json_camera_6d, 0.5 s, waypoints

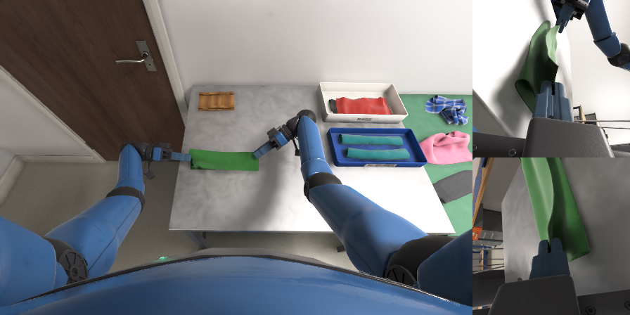R 83 -13 833, -79 57 21, 9 -23 97, 2. L -189 1 831, 99 13 6, 6 1 -100, 2. Base. Head 0 60. Camera 756, 0 -50 -87
{"right": {"position": [0.083, -0.013, 0.833], "rotation": [-0.603, -0.787, -0.132, 0.086, -0.228, 0.970], "gripper": 0.002}, "left": {"position": [-0.189, 0.001, 0.831], "rotation": [0.129, -0.992, -0.006, 0.059, 0.014, -0.998], "gripper": 0.002}, "base": [0.000, 0.000, 0.000], "head": [-0.001, 1.050]}

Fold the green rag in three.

{"right": {"position": [0.083, -0.014, 0.837], "rotation": [-0.609, -0.785, -0.110, 0.084, -0.202, 0.976], "gripper": 0.000}, "left": {"position": [-0.189, 0.001, 0.832], "rotation": [0.125, -0.992, 0.033, 0.054, -0.026, -0.998], "gripper": 0.000}, "base": [0.000, 0.000, 0.000], "head": [-0.001, 1.050]}
